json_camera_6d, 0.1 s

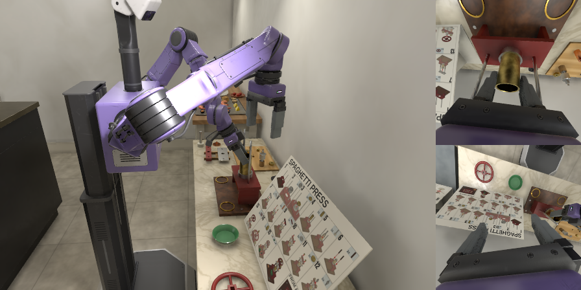R 123 -49 746, -1 91 41, -51 -36 78, 94. L 107 52 1090, 52 79 32, 7 -41 91, 48. Base. Camera 673, 1 -91 -41
{"right": {"position": [0.123, -0.049, 0.746], "rotation": [-0.858, 0.200, -0.473, -0.513, -0.360, 0.779], "gripper": 0.094}, "left": {"position": [0.107, 0.052, 1.090], "rotation": [-0.852, 0.447, 0.272, 0.074, -0.411, 0.908], "gripper": 0.048}, "base": [0.000, 0.000, 0.000]}

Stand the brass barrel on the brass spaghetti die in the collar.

{"right": {"position": [0.123, -0.049, 0.746], "rotation": [-0.858, 0.200, -0.472, -0.513, -0.360, 0.780], "gripper": 0.094}, "left": {"position": [0.107, 0.053, 1.090], "rotation": [-0.852, 0.447, 0.272, 0.074, -0.412, 0.908], "gripper": 0.058}, "base": [0.000, 0.000, 0.000]}
